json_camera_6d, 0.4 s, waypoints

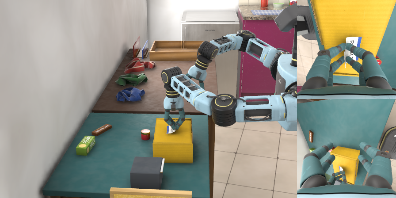R 186 -31 1992, -38 85 36, 92 38 7, 61, tips 19 -39 131, 19 39 131, -19 39 131, -19 -39 131. L 114 110 1821, 8 93 36, -99 5 10, 0, tips 19 4 130, 19 -7 131, -19 -7 131, -19 4 129. Base. Camera 889, -3 -93 -37
{"right": {"position": [0.186, -0.031, 1.992], "rotation": [0.077, -0.363, 0.928, 0.924, 0.377, 0.070], "gripper": 0.061, "thumb": [0.019, -0.039, 0.131], "index": [0.019, 0.039, 0.131], "middle": [-0.019, 0.039, 0.131], "ring": [-0.019, -0.039, 0.131]}, "left": {"position": [0.114, 0.110, 1.821], "rotation": [-0.071, 0.368, -0.927, -0.994, 0.052, 0.097], "gripper": 0.000, "thumb": [0.019, 0.004, 0.130], "index": [0.019, -0.007, 0.131], "middle": [-0.019, -0.007, 0.131], "ring": [-0.019, 0.004, 0.129]}, "base": [0.000, 0.000, 0.000]}

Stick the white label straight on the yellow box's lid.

{"right": {"position": [0.186, -0.031, 1.992], "rotation": [0.077, -0.364, 0.928, 0.924, 0.376, 0.071], "gripper": 0.061, "thumb": [0.018, -0.039, 0.131], "index": [0.019, 0.038, 0.131], "middle": [-0.019, 0.040, 0.131], "ring": [-0.019, -0.039, 0.131]}, "left": {"position": [0.114, 0.121, 1.825], "rotation": [-0.070, 0.368, -0.927, -0.978, 0.158, 0.136], "gripper": 0.000, "thumb": [0.019, -0.022, 0.113], "index": [0.019, 0.036, 0.093], "middle": [-0.019, 0.032, 0.097], "ring": [-0.019, -0.031, 0.102]}, "base": [0.000, 0.000, 0.000]}
